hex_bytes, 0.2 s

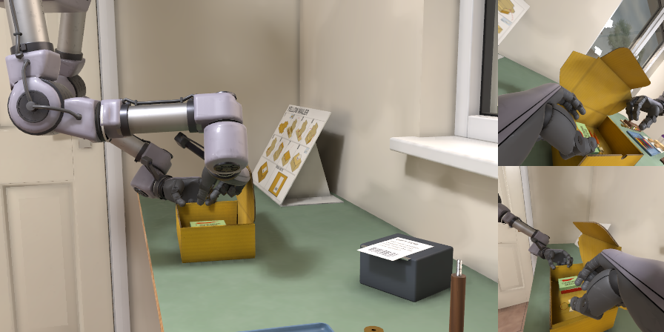R -89 244 1146, -42 79 45, 43 -26 86, 20, tips 15 29 124, 22 64 125, 5 65 125, -11 40 66, -27 38 60. L -132 300 1348, 22 24 -95, -97 17 -18, 44, tips 19 -17 124, 23 -76 125, 5 -76 125, -11 -40 66, -27 -37 60. Base. Camera 1180, 0 16 99, 100 1 0

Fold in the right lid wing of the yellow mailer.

7B58D373E800800800C8D800800800800800800800800800800800800800800800800800800800800800778800800800800800800800800800800800800800800800800800800
